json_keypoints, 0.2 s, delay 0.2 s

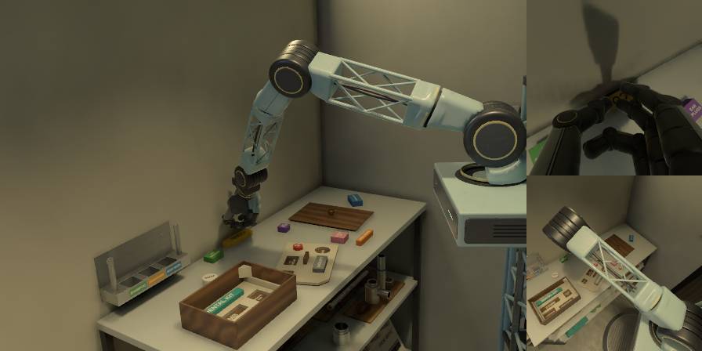R 792 -464 70, 30 -47 -83, -86 -51 -2, 4, tips 0 -15 176, 30 19 178, 0 13 178, -30 -25 119. Camera 395 1313 838, 16 -94 -31, -99 -14 -6
{"arm": {"points": [756.1, -406.8, 169.4, 802.3, -457.3, 70.1, 781.5, -469.7, 69.7], "thumb": [0.0, -14.9, 176.0], "index": [30.3, 18.5, 178.4], "middle": [0.0, 12.6, 178.4], "ring": [-30.3, -25.2, 119.0]}}

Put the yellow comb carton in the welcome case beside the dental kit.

{"arm": {"points": [757.0, -408.0, 159.9, 803.1, -459.9, 61.3, 782.8, -472.0, 61.0], "thumb": [0.0, -15.3, 175.7], "index": [30.3, 18.4, 178.4], "middle": [0.0, 12.2, 178.2], "ring": [-30.3, -25.3, 119.8]}}
